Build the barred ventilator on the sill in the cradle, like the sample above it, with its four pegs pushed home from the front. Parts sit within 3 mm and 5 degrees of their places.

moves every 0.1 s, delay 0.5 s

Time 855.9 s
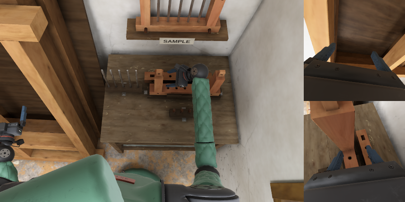C570 R527783393435573521510481598071e566762259 L341741333490507599400499490110e388745160

R506513503497498498500
R500510500
R498506499
R498503499
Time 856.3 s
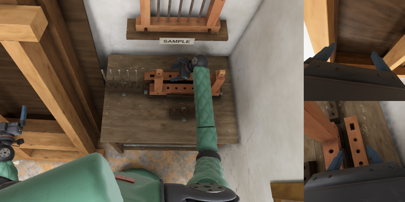C570 R536796406441581506504495600071e571755278 L341742334490507599400500490110e388745160

hold
hold
hold
R498503499
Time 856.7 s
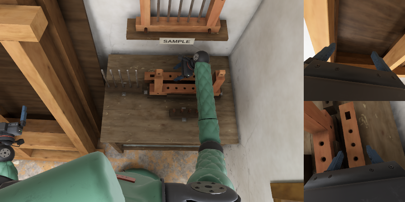C570 R539802408443582501501500600071e571754281 L341741333490507599400499490110e388744160

R497509499
R495513499
R495514500499501500500
R495514500
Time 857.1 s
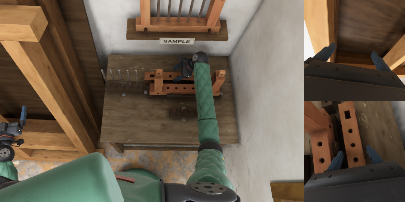C570 R538803408443582501501500600071e571754281 L341741333490507599400500490110e388745160

R496513500
R496510499
R498506499
hold
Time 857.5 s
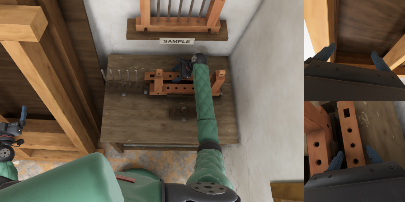C570 R537807408443582501501500600071e569754282 L341741333490507599400500490110e388745160

hold
R500498499501500500460
R500498499500500500460
R500499499500500500460
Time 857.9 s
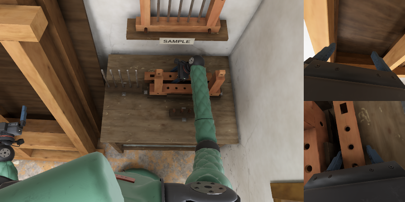C570 R535813408443582500502501600071e567754282 L341741333490507599400500490110e388744160

R500499500500500500460
R500499499500500500490
R500499499500500500490
R500499499500500500490
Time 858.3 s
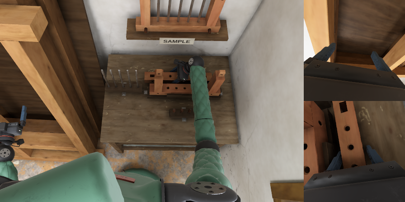C570 R535814408443582501502500600071e567755282 L341741333490507599400500490110e388744160

hold
hold
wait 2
R500490499
R500480499
